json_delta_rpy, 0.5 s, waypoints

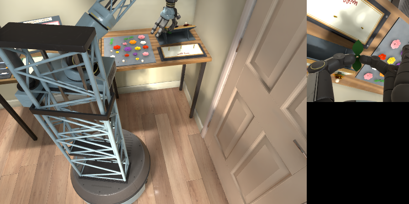R 727 -355 943, -4 6 -100, -66 74 8, 8, tips 0 -18 158, 30 114 166, 0 14 160, -30 114 166. Camera -615 -398 1691, 65 7 -75, 11 -99 0

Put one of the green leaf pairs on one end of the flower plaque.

{"arm": {"position": {"x": -18.2, "y": -164.5, "z": -18.9}, "rotation": {"roll": 0.3, "pitch": 0.9, "yaw": 10.3}, "grip": 0.00, "thumb": {"thumb_x": 0.0, "thumb_y": 2.8, "thumb_z": -1.6}, "index": {"index_x": 0.0, "index_y": -0.1, "index_z": 0.1}, "middle": {"middle_x": 0.0, "middle_y": -3.1, "middle_z": -1.6}, "ring": {"ring_x": 0.0, "ring_y": -0.1, "ring_z": 0.1}}}
